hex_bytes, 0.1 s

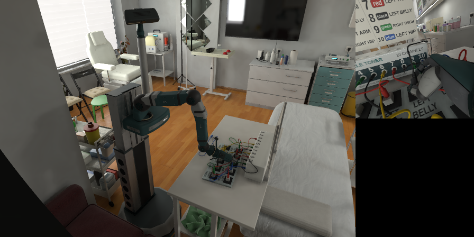R 363 1011 1208, 74 57 35, 48 -10 -87, 1, tips 18 36 106, 18 58 108, 7 45 63. Base. Camera 1915, -1 49 87, 100 3 0

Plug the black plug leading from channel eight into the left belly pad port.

7F17FD809800800800FFF800800800800800800800800800800800800
